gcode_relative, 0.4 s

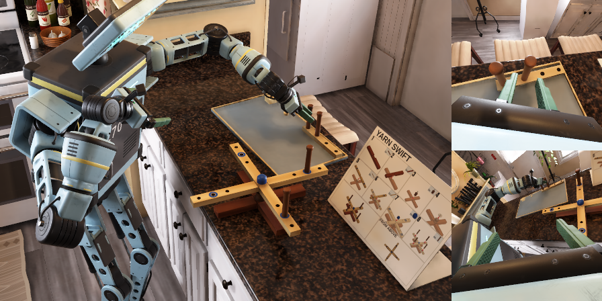R 281 -115 410, 18 90 -40, 86 -35 -38, 110. L 597 489 114, 66 32 -68, 41 -91 -2, 36. Base. Camera 982 -1273 1209, -31 75 -58, 92 39 1

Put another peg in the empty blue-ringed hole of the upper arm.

T2 G91 G1 X25.2 Y12.0 Z-24.3
